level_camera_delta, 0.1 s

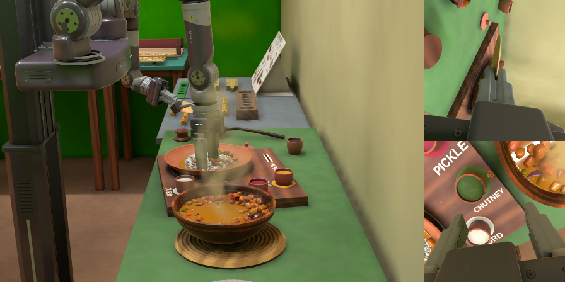R -22 536 1538, 3 100 0, -34 1 -94, 74. L -136 548 2201, 79 30 -53, 26 -95 -15, 2. Base. Camera 685, -1 30 95, 100 2 0

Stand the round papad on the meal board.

R477479475501482497500 L527482465505493514503 B500500500
